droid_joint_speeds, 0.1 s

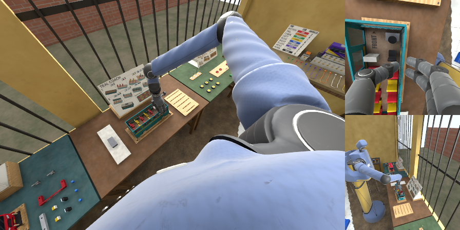R joints 89 36 -118 108 -66 -5 -37, 650 -197 143, -9 -1 -100, -95 -29 9, 13, tips 0 -19 177, 15 17 178, -15 17 178. Torso joints 914. Base. Head -27 57. Camera 121 -39 917, 49 -25 -84, -46 -89 0

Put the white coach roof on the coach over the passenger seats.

[0.03, 0.02, 0.02, 0.05, -0.03, 0.01, 0.03, 0.87, 0.000, -0.046, 0.000, 0.000, 0.045, 0.000, 0.000, 0.044, 0.000, 0.000, 0.000, 0.000, 0.00, 0.00, 0.00]
